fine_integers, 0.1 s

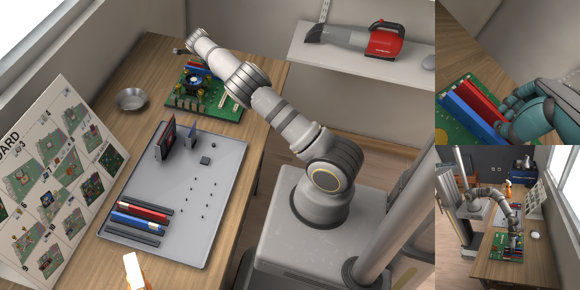R 505 -430 50, 0 -9 -100, 0 -100 9, 11, tips 13 30 103, 20 53 105, 5 53 105. Base. Camera 153 622 926, 18 -63 -76, -95 -31 3
50520,-42961,4961,30527,-56,54,1081,1327,2995,10315,1983,5340,10537,508,5332,10541,0,0,0

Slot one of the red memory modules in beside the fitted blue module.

50585,-43047,5074,30524,-49,32,2089,1225,1893,10516,1989,5291,10535,505,5360,10511,6,4,1
